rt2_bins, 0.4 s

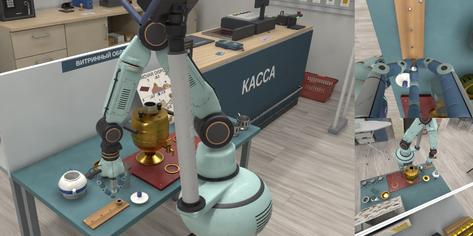R 197 267 63, 0 1 -100, 84 -54 0, 11, tips 0 -13 146, 12 7 146, -12 7 146. Base. Camera -621 934 879, 56 -70 -44, -77 -64 3

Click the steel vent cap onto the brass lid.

0 139 77 177 128 128 149 235 128 132 124 123 126 122 132 126 123 128 128 128
